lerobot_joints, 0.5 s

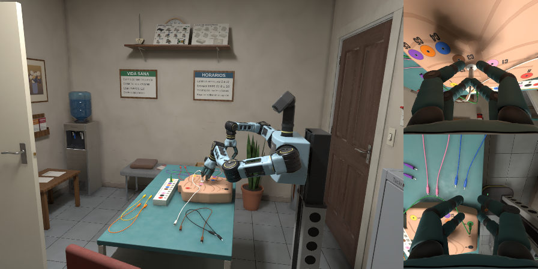R joints 116 81 -105 127 97 -100 -134, 365 -323 197, 0 -8 -100, -100 0 0, 23, tips 18 -20 131, 19 20 131, -19 20 131, -19 -19 131. L joints 70 -4 -74 76 -131 87 146, 507 -127 113, 34 -15 -93, 31 95 -4, 18, tips 19 17 131, 19 -17 131, -19 -5 132, -19 6 130. Torso joints 686. Base. Camera 300 1440 693, 15 -97 -19, -99 -16 2
{"right_j1.pos": 116.1, "right_j2.pos": 81.2, "right_j3.pos": -104.7, "right_j4.pos": 127.5, "right_j5.pos": 96.6, "right_j6.pos": -99.6, "right_j7.pos": -134.3, "right_grip.pos": 21, "right_thumb_x.pos": 18.4, "right_thumb_y.pos": -19.8, "right_thumb_z.pos": 130.8, "right_index_x.pos": 18.6, "right_index_y.pos": 19.5, "right_index_z.pos": 131.1, "right_middle_x.pos": -18.6, "right_middle_y.pos": 19.7, "right_middle_z.pos": 130.9, "right_ring_x.pos": -18.6, "right_ring_y.pos": -19.4, "right_ring_z.pos": 130.9, "left_j1.pos": 70.4, "left_j2.pos": -3.9, "left_j3.pos": -74.1, "left_j4.pos": 76.2, "left_j5.pos": -130.5, "left_j6.pos": 87.2, "left_j7.pos": 146.0, "left_grip.pos": 16, "left_thumb_x.pos": 18.7, "left_thumb_y.pos": 16.8, "left_thumb_z.pos": 131.2, "left_index_x.pos": 18.6, "left_index_y.pos": -17.2, "left_index_z.pos": 131.0, "left_middle_x.pos": -18.6, "left_middle_y.pos": -5.1, "left_middle_z.pos": 131.7, "left_ring_x.pos": -18.6, "left_ring_y.pos": 5.8, "left_ring_z.pos": 130.2, "t1.pos": 686.2, "forward.pos": 0.0, "left.pos": 0.0, "turn_left.pos": 0.0}

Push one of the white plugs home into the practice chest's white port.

{"right_j1.pos": 116.1, "right_j2.pos": 81.4, "right_j3.pos": -104.7, "right_j4.pos": 127.7, "right_j5.pos": 96.6, "right_j6.pos": -99.7, "right_j7.pos": -134.3, "right_grip.pos": 21, "right_thumb_x.pos": 18.4, "right_thumb_y.pos": -20.0, "right_thumb_z.pos": 130.8, "right_index_x.pos": 18.6, "right_index_y.pos": 19.9, "right_index_z.pos": 130.9, "right_middle_x.pos": -18.6, "right_middle_y.pos": 20.0, "right_middle_z.pos": 131.0, "right_ring_x.pos": -18.6, "right_ring_y.pos": -19.8, "right_ring_z.pos": 130.8, "left_j1.pos": 70.3, "left_j2.pos": -4.2, "left_j3.pos": -74.2, "left_j4.pos": 75.4, "left_j5.pos": -130.4, "left_j6.pos": 87.1, "left_j7.pos": 145.7, "left_grip.pos": 16, "left_thumb_x.pos": 18.6, "left_thumb_y.pos": 16.4, "left_thumb_z.pos": 131.0, "left_index_x.pos": 18.6, "left_index_y.pos": -16.8, "left_index_z.pos": 130.9, "left_middle_x.pos": -18.6, "left_middle_y.pos": -8.2, "left_middle_z.pos": 128.0, "left_ring_x.pos": -18.6, "left_ring_y.pos": 0.7, "left_ring_z.pos": 126.0, "t1.pos": 686.6, "forward.pos": 0.0, "left.pos": 0.0, "turn_left.pos": 0.0}
